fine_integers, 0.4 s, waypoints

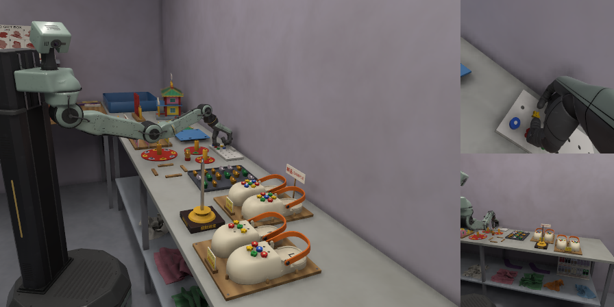R 697 576 18, 1 0 -100, 86 50 1, 13, tips 22 34 129, 23 79 131, 8 52 90, -13 49 80. Base. Camera 902 -1417 667, -7 94 -33, 100 9 4
69665,57559,1773,15652,27183,51,1263,2238,3378,12873,2344,7867,13116,829,5236,8963,-1316,4871,7964,0,0,0

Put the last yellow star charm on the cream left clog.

69655,57552,1646,15657,27183,40,668,2238,3880,12871,2347,7360,13090,830,5237,8974,-1314,4871,7973,1,0,0
